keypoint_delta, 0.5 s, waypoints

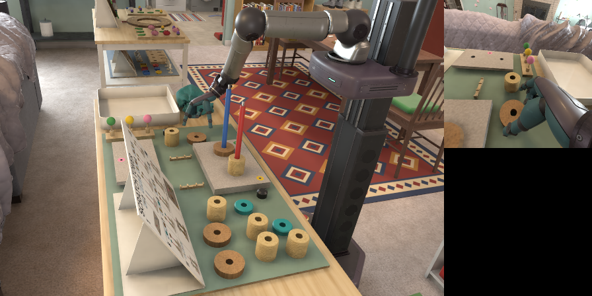R -47 687 1328, -2 88 -47, -100 0 5, 63, tips 15 -6 125, 15 99 125, 6 44 74, -10 40 66, -21 39 59. Base. Camera 773, 4 51 86, 100 -8 0

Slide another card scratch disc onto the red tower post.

R499533499504500501495498500t500500500i500500500m500500500r500500500l500500500
